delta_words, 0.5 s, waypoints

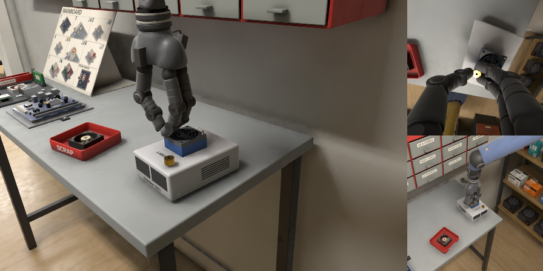R -88 266 622, 0 100 1, 81 0 -59, 4, tips 0 -15 176, 15 10 179, -15 14 179. Base. Camera 1140, -2 43 90, 100 5 0

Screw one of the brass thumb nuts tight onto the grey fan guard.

R right 1 cw 57 tipleft 1 close 4t500506500i500499499m500493498 B500500500
